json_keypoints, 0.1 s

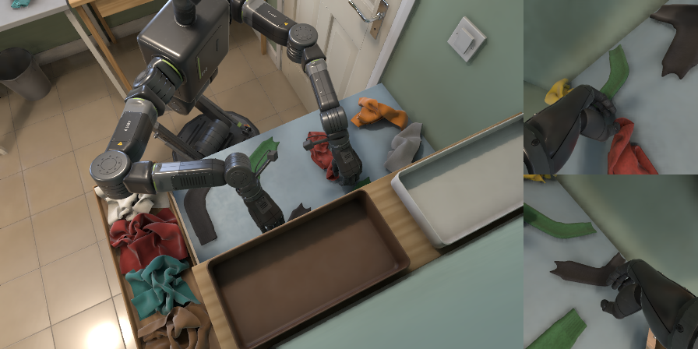R 543 -388 107, 0 0 -100, 94 -35 0, 30, tips 15 24 124, 21 70 125, 4 69 125, -12 70 122, -27 72 109. L 673 -137 29, 3 -2 -100, -85 53 -4, 18, tips 15 -30 125, 21 -63 126, 4 -63 125, -13 -64 122, -27 -66 109. Base. Camera 668 -619 1043, -21 34 -92, 88 47 -3
{"right": {"points": [542.9, -387.7, 227.2, 519.4, -379.3, 107.2, 566.1, -396.8, 107.2], "thumb": [14.5, 24.5, 124.5], "index": [21.2, 69.6, 125.1], "middle": [3.9, 69.1, 125.1], "ring": [-12.2, 69.6, 121.9], "little": [-27.1, 71.7, 109.3]}, "left": {"points": [669.3, -135.2, 149.0, 656.9, -127.3, 28.3, 689.6, -147.5, 29.8], "thumb": [15.2, -29.9, 124.5], "index": [21.1, -63.3, 125.6], "middle": [4.3, -63.3, 125.1], "ring": [-12.8, -63.9, 121.8], "little": [-27.4, -65.8, 109.3]}, "base": [0.0, 0.0, 0.000]}

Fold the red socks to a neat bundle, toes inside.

{"right": {"points": [542.8, -387.5, 227.1, 519.2, -379.2, 107.1, 566.1, -396.7, 107.1], "thumb": [14.6, 24.1, 124.5], "index": [21.1, 69.7, 125.1], "middle": [4.0, 69.2, 125.0], "ring": [-12.2, 69.7, 121.9], "little": [-27.1, 71.9, 109.3]}, "left": {"points": [670.2, -135.5, 152.5, 657.8, -127.6, 31.9, 690.4, -147.7, 33.3], "thumb": [15.1, -29.9, 124.3], "index": [21.3, -63.7, 125.6], "middle": [4.3, -64.2, 125.8], "ring": [-12.9, -64.0, 121.8], "little": [-27.4, -66.0, 109.3]}}
